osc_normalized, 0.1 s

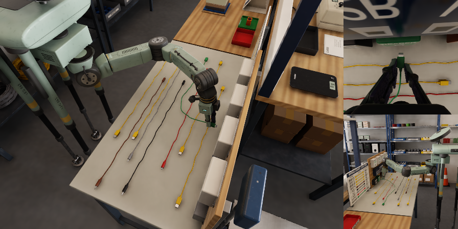R 827 41 877, 20 -1 -98, -6 -100 0, 17. Base. Camera 882 -548 1664, -23 56 -79, 92 38 0

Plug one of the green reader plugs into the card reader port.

[0.017, -0.002, 0.001, -0.002, 0.014, 0.005, 1.00, 0.000, 0.000, 0.000]
